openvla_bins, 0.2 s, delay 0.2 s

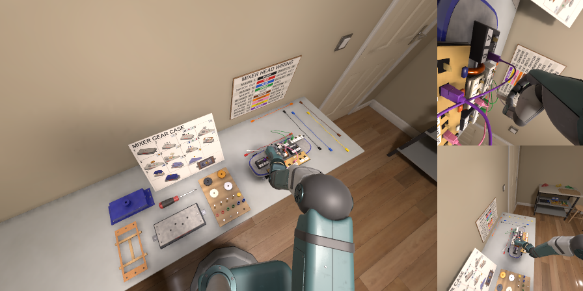R 317 16 895, 72 -30 62, -63 -65 42, 0, tips 17 41 107, 19 51 108, 7 45 62. Base. Head 82 58. Camera 930, 0 -53 -85

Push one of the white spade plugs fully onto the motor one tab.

128 128 128 128 128 128 0 128 128 128 128 128 128 128 128 128 128 128 128 128 128
